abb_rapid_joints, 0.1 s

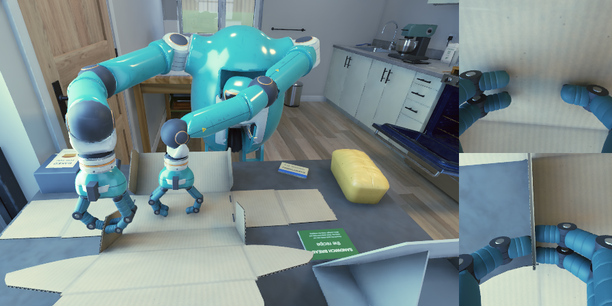R joints 75 55 -53 66 74 -88 -66, 605 -342 92, 11 -4 -99, 1 100 -4, 0, tips 0 -10 130, 12 5 131, -12 5 130. L joints 94 -17 -67 25 67 -76 -28, 474 -219 4, 12 -5 -99, -1 100 -5, 46, tips 0 32 129, 12 -32 131, -12 -31 131. Torso joints 473. Base. Camera 988 -137 498, -86 10 -50, 9 100 4
T_ROB_R: MoveAbsJ [74.9,55.3,-53.0,65.9,74.2,-88.0,-65.8], vmax, fine, tool0;
T_ROB_R: g_MoveTo 0.0;
T_ROB_R: Set_thumb [0.0,-9.8,129.9];
T_ROB_R: Set_index [11.5,5.3,130.7];
T_ROB_R: Set_middle [-11.5,4.8,129.7];
T_ROB_L: MoveAbsJ [94.0,-17.3,-66.9,25.5,67.0,-75.8,-27.7], vmax, fine, tool0;
T_ROB_L: g_MoveTo 46.4;
T_ROB_L: Set_thumb [0.0,32.3,129.4];
T_ROB_L: Set_index [11.5,-31.5,130.8];
T_ROB_L: Set_middle [-11.5,-30.8,130.7];
Set_torso [473.5];
Set_base [0.0,0.0,0.0];

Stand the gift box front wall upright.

T_ROB_R: MoveAbsJ [69.7,64.0,-49.8,84.2,74.7,-88.1,-54.6], vmax, fine, tool0;
T_ROB_R: Set_thumb [0.0,2.4,120.8];
T_ROB_R: Set_index [11.5,-5.1,123.4];
T_ROB_R: Set_middle [-11.5,-4.7,124.0];
T_ROB_L: MoveAbsJ [92.4,-16.7,-67.2,26.0,66.7,-73.9,-27.8], vmax, fine, tool0;
T_ROB_L: g_MoveTo 55.3;
T_ROB_L: Set_thumb [0.0,41.9,135.6];
T_ROB_L: Set_index [11.5,-31.0,131.2];
T_ROB_L: Set_middle [-11.5,-30.9,130.6];
Set_torso [472.3];
Set_base [-0.2,0.1,0.0];
